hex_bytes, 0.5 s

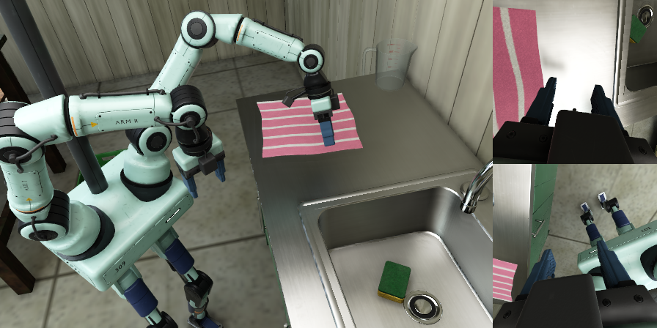R -165 634 632, -3 99 10, -82 3 -57, 63. L 147 730 869, 17 93 -32, -12 -30 -95, 53. Camera 1733, -8 68 73, 99 12 0

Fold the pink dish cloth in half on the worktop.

6BE5EE9688477949937255884816B38506CFC8885E
